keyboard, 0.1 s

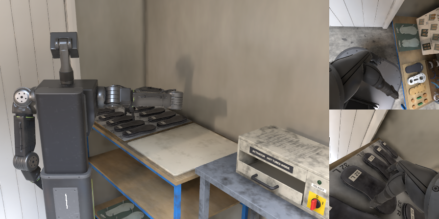R -207 889 2192, -8 100 -2, -59 -3 81, 59, tips 13 -9 104, 12 87 104, 5 37 62, -8 34 55, -18 32 50. L -468 1334 1887, 88 48 -1, 40 -75 -52, 81, tips 13 10 103, 18 -89 104, 3 -90 105, -10 -90 102, -24 -88 86. Base. Camera 1804, 0 36 93, 100 0 0

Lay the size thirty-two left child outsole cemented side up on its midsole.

R> d10 r11 s13
